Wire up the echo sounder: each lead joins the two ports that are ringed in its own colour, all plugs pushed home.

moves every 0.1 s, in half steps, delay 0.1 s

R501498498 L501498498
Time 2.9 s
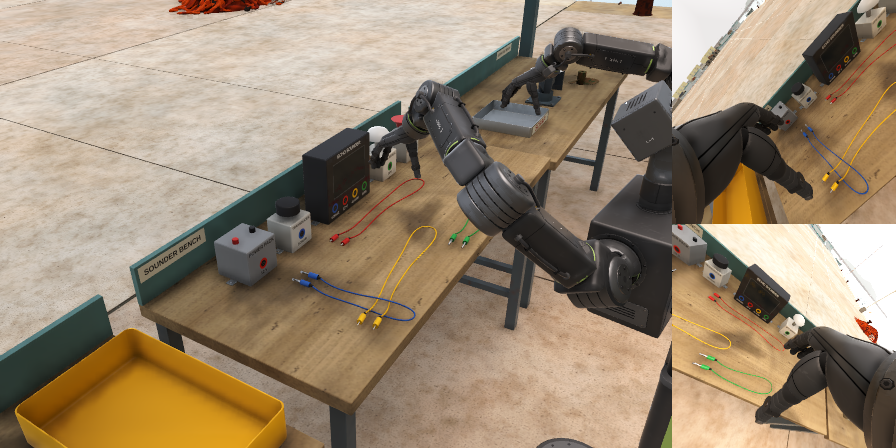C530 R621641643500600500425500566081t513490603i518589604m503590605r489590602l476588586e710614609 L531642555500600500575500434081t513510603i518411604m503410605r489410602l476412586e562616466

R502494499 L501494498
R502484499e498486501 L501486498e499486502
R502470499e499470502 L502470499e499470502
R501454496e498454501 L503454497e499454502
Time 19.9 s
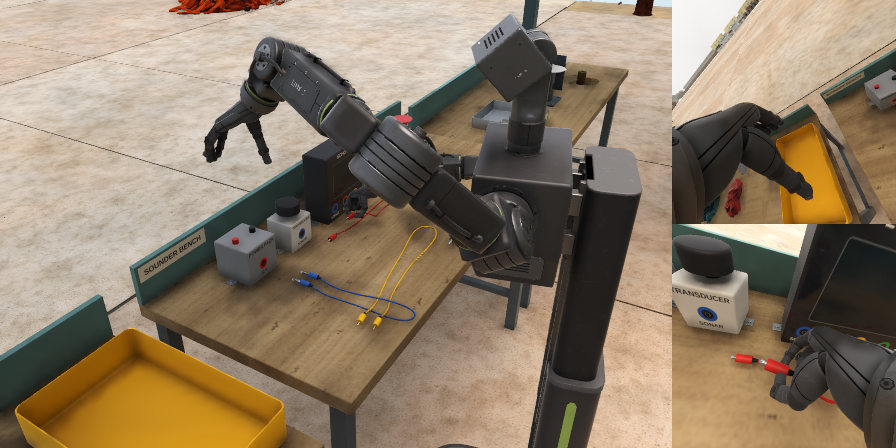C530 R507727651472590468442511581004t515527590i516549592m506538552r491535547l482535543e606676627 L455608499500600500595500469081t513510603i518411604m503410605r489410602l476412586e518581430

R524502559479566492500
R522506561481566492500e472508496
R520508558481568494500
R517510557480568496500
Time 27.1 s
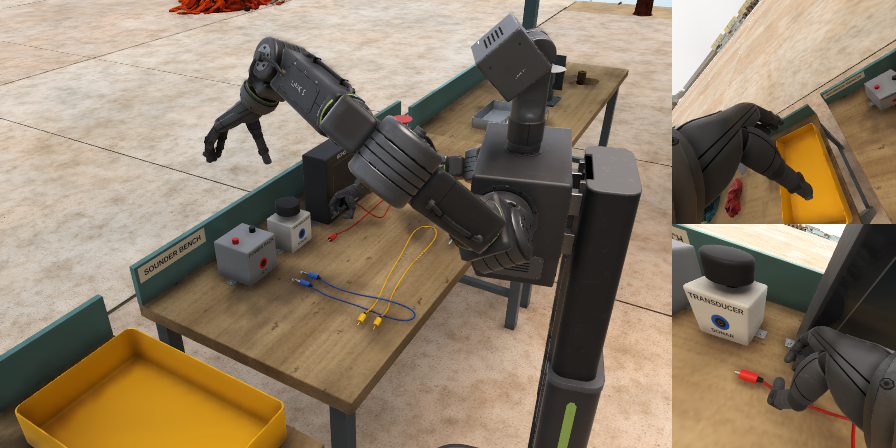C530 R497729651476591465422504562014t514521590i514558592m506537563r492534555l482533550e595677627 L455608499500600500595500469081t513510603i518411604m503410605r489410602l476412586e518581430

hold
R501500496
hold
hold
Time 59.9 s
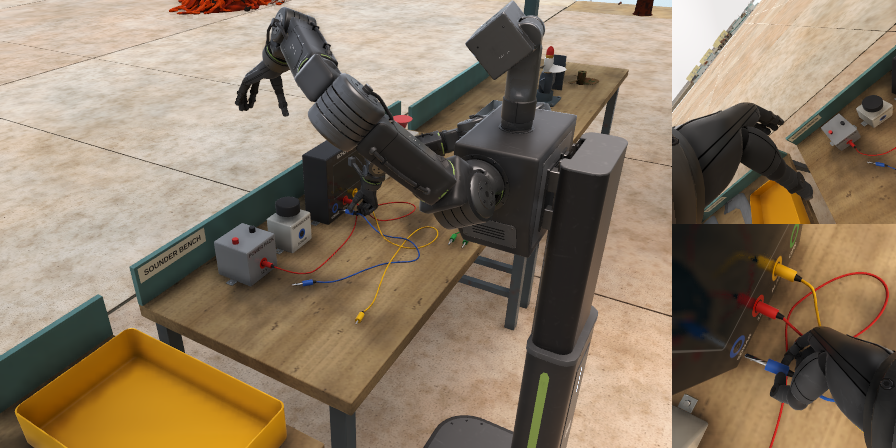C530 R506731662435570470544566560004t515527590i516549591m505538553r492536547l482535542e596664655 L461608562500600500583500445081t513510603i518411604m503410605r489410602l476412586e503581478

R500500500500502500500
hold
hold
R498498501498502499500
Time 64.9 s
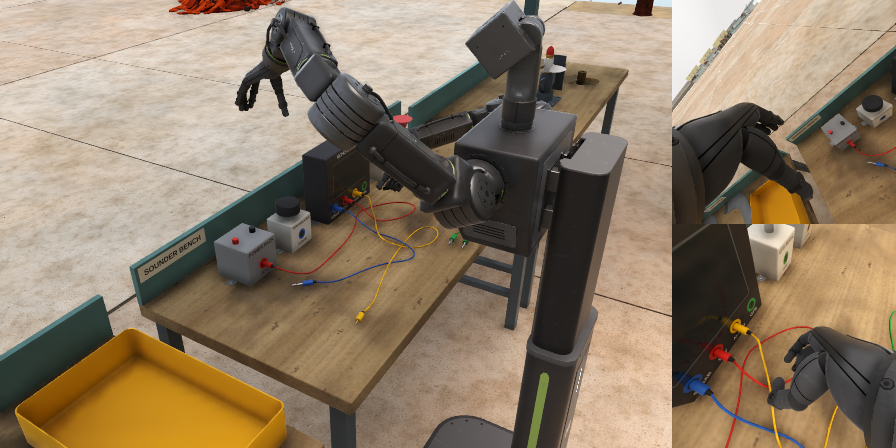C530 R532715672443582488545543578014t514521591i514558592m505536562r492534555l482533549e617652661 L461608562500600500583500445081t513510603i518411604m503410605r489410602l476412586e503581478

R544482505
hold
hold
hold
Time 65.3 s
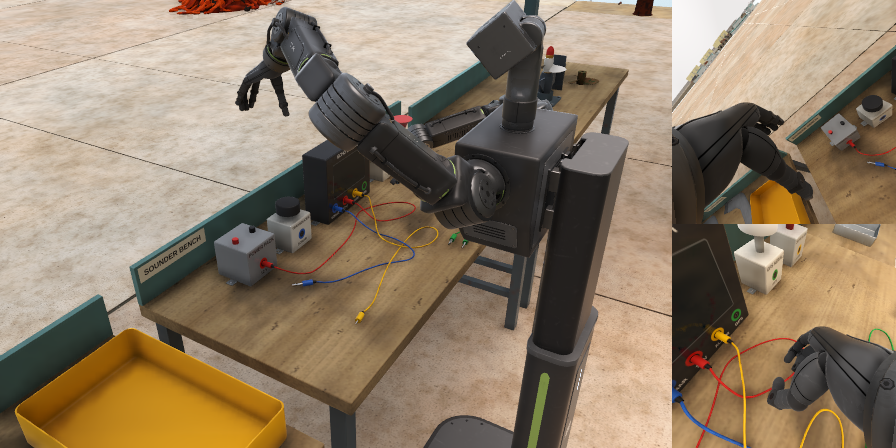C530 R540712673447585491544536583014t514521591i514558592m505536562r492534556l482533550e626648661 L461608562500600500583500445081t513510603i518411604m503410605r489410602l476412586e503581478

hold
R502498499 B500503503
B499511513
B497523526
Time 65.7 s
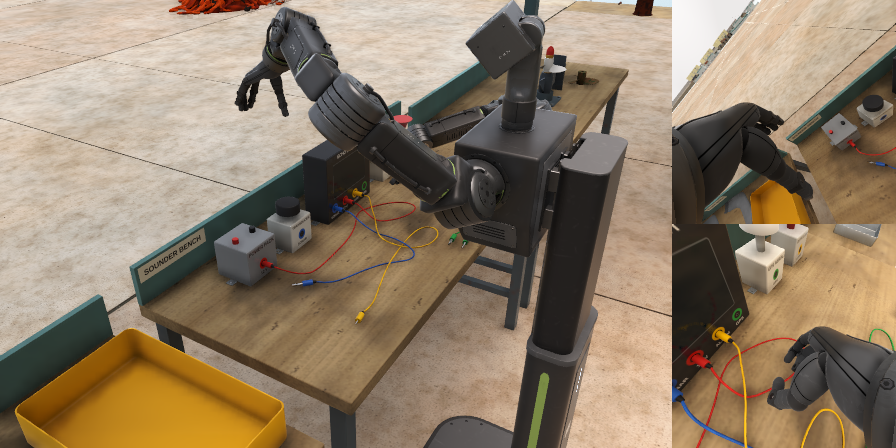C530 R539712672447585491543536583014t514521591i514558592m505536562r492534556l482533550e625648661 L461608561500600500584500445081t513510603i518411604m503410605r489410602l476412586e503581478

B494535540
B492546552
B491554562
B490559568
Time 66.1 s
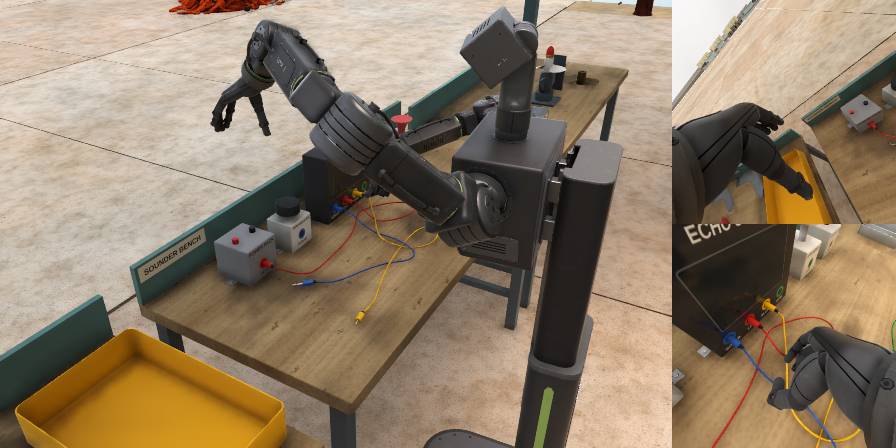C530 R515712648449585484532536588014t514521591i514558592m505536562r492534556l482533550e606648650 L451608528500600500590500457081t513510603i518411604m503410605r489410602l476412586e504582454

B488562572
B488562573
B489560570
B490556565
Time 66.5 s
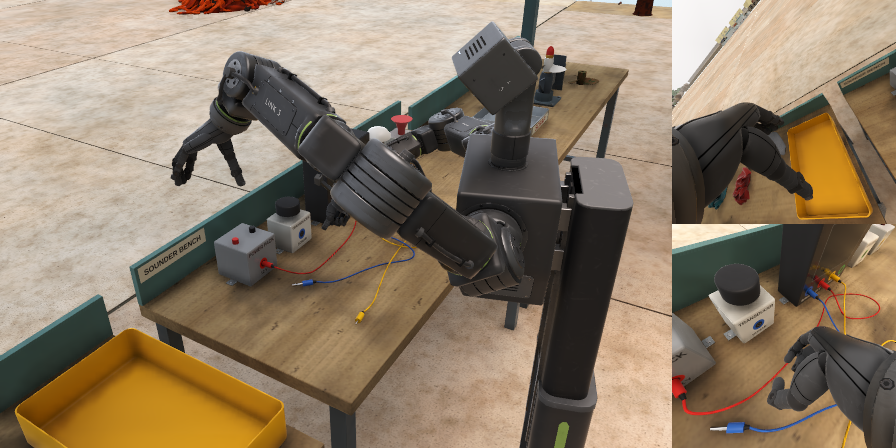C530 R483712603454585474513536592014t514521591i514558592m505536562r492534556l482533550e572648625 L446608471500600500597500476081t513510603i518411604m503410605r489410602l476412586e513581412

B491549557
B493540546
B496529534
B498517520
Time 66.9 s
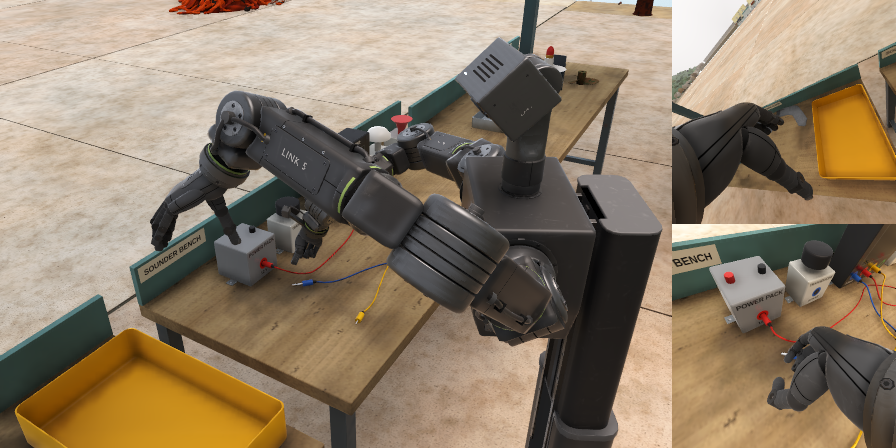C530 R466712564458585467498535594014t514521591i514558592m505536562r492534556l482533550e549648598 L451608428500600501600500492081t513510603i518411604m503410605r489410602l476412586e527581379

hold
hold
hold
hold
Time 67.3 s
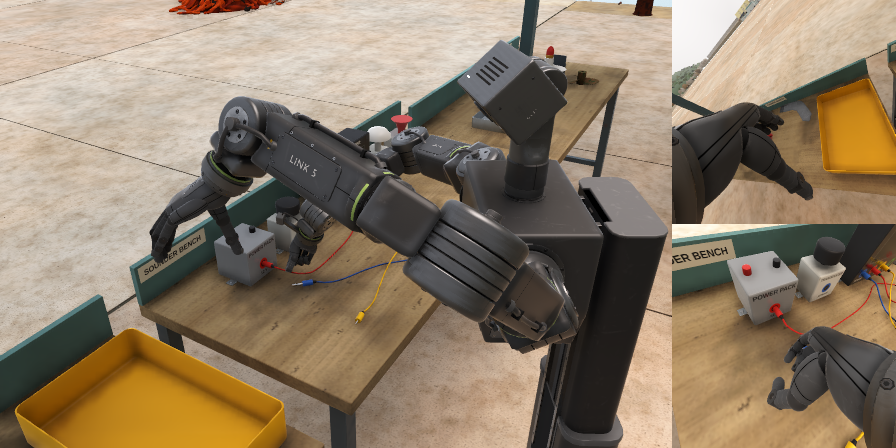C530 R464712561459585466496536593014t514521591i514558592m505536562r492534556l482533550e545648593 L452608425500600500600500494081t513510603i518411604m503410605r489410602l476412586e530581373

hold
R528516527515492500500
R552540563527486502500
R573558592537482503500
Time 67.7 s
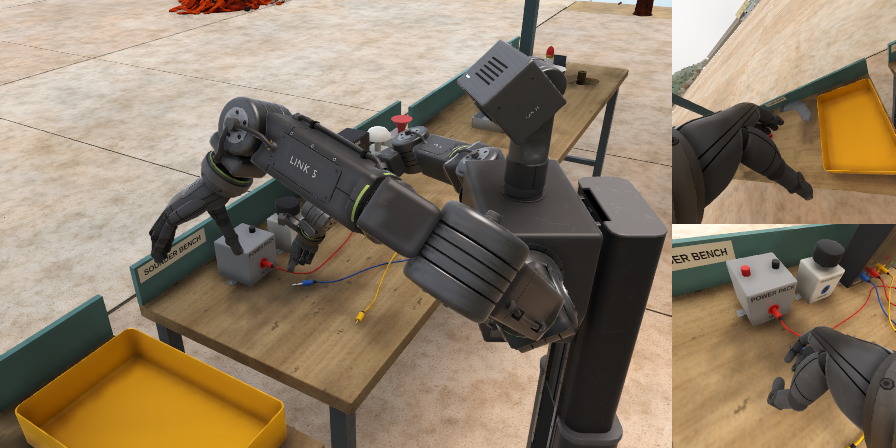C530 R466714563460586468494532595014t514521591i514558592m505536562r492534556l482533550e545648593 L452608423500600500600500494081t513510603i518411604m503410605r489410602l476412586e530581373

R577564598538480505500
R576570595540478506500
R569572585540478506500
R548552556530484505500
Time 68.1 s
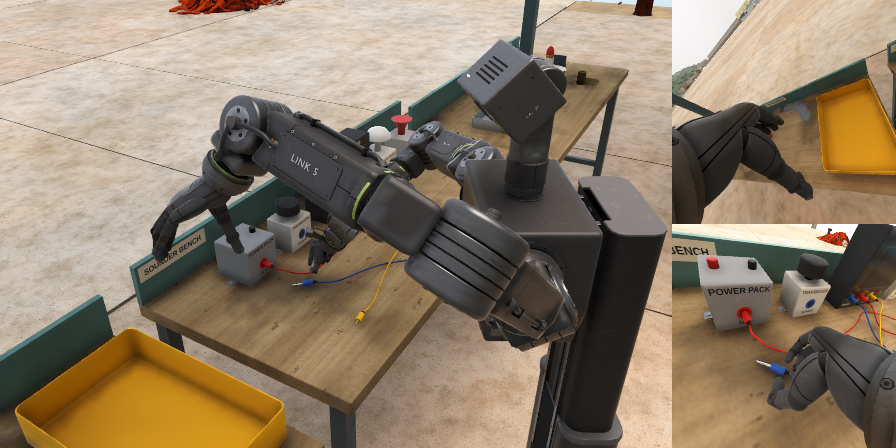C530 R479725580460590484482510598014t514521591i514558592m505536562r492534556l483533550e556647596 L452608424500600500600500494081t513510603i518411604m503410605r489410602l476412586e530581373

R527528529
R510508507
hold
hold
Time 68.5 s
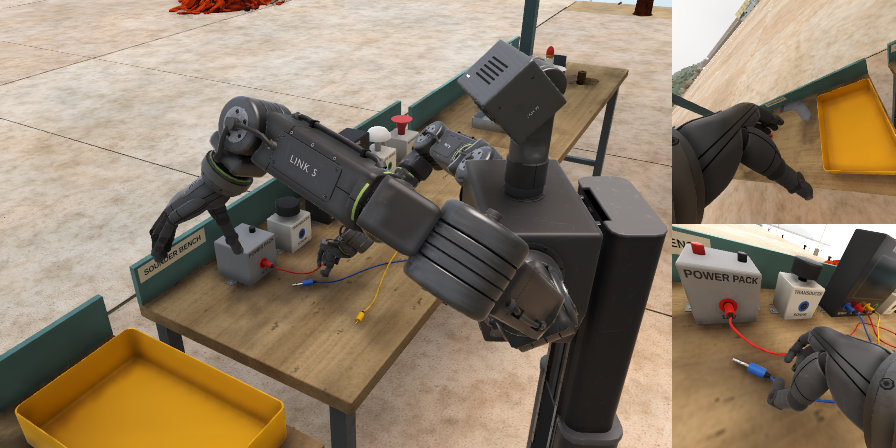C530 R483731586460591491477500597014t514521591i514558592m505536562r492534556l482533550e560648597 L452608424500600500600500494081t513510603i518411604m503410605r489410602l476412586e530581373

hold
R471518500
R448540501500502500500
R449552502
R471550500e460532482
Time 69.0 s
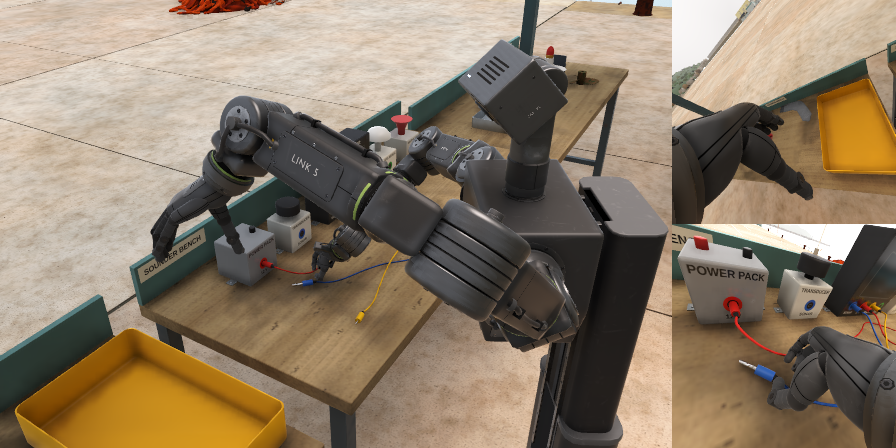C530 R478735586460591491477500597014t514521591i514558592m505536562r492534556l482533550e557650596 L452608424500600500600500494081t513510603i518411604m503410605r489410602l476412586e530581373

R492538498
R501524498
R502512499
hold
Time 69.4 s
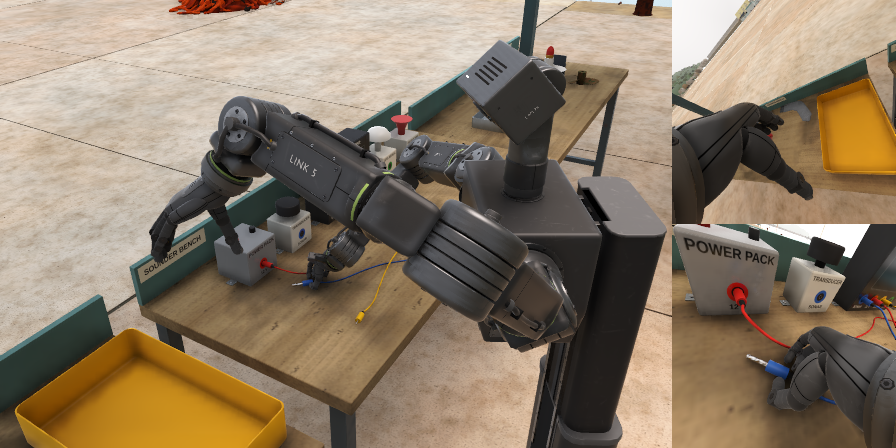C530 R476741586460591491478500597014t514521591i514558592m505536562r492534556l482533550e551655593 L452608424500600500600500494081t513510603i518411604m503410605r489410602l476412586e530581373

hold
hold
hold
hold
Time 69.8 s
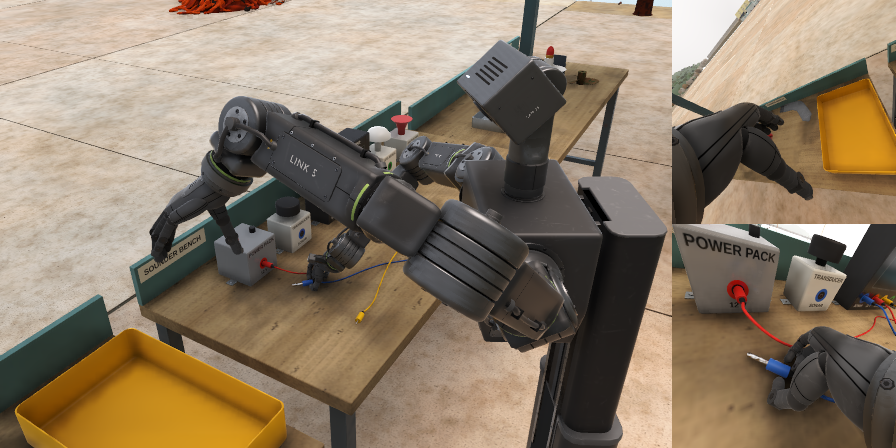C530 R475742586460591491477500597014t514521591i514558592m505536562r492534556l482533550e551655593 L452608424500600500600500494081t513510603i518411604m503410605r489410602l476412586e530581373

R502496499t501505500i501495500
R503496497
Rt500504500i500495500
Rt500502500i500495500
Ri501495500
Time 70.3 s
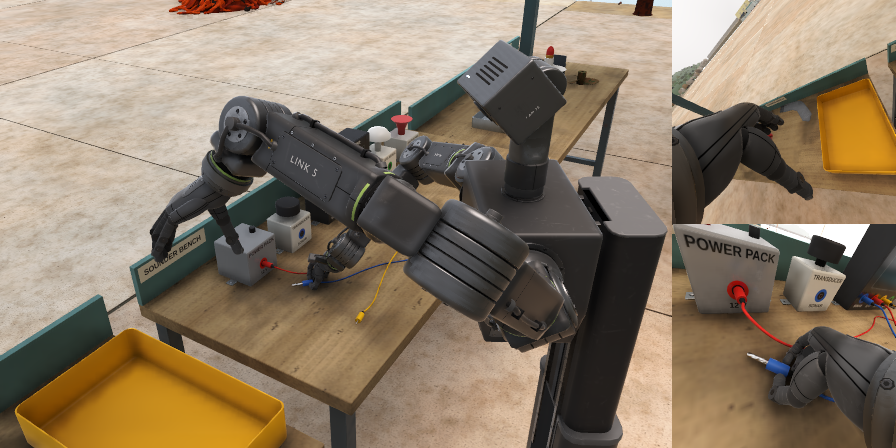C530 R476741586460591491478500597007t515525591i515553592m505536562r492534556l482533550e551655593 L452608424500600500600500494081t513510603i518411604m503410605r489410602l476412586e530581373

Rt500502500i501495500
Rt500500499i500499499
Rt500504497i500496497m500500499r500500498l500501499
R501498498t501507496i501493496m500500497l500500498
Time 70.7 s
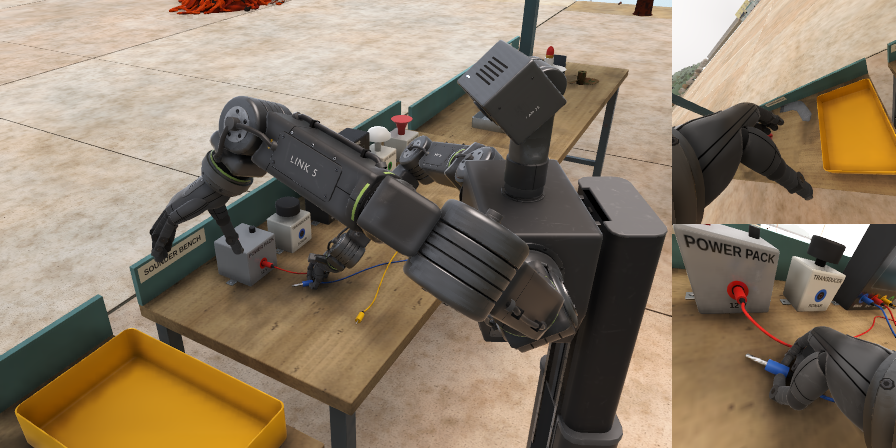C530 R476741586460591491478500597005t515525591i515550592m505536562r492534556l482533550e551655593 L452608424500600500600500494081t513510603i518411604m503410605r489410602l476412586e530581373

R501496498t501508496i502492496r500500497
R502492499t501509496i502491496m500500497l500500498
R502486499m500500497r500500498l501500498
R502478499r500500498
